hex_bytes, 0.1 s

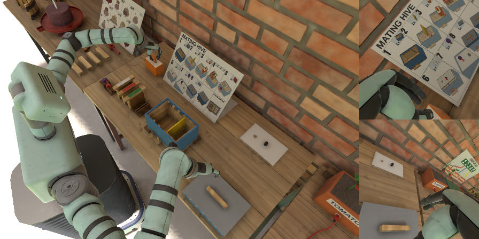R 79 814 280, 0 100 0, 100 0 8, 81, tips 13 -10 103, 18 89 104, 3 90 105. L -133 903 961, 1 100 -1, -90 0 -43, 18, tips 12 -24 104, 18 -54 105, 3 -55 106. Base. Camera 1071, 0 85 53, 100 0 0

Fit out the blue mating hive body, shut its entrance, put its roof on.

8047FF7FF8008008000008008008008008008008008008007187C68277F77F7746C84800800800800800800800800800800800800
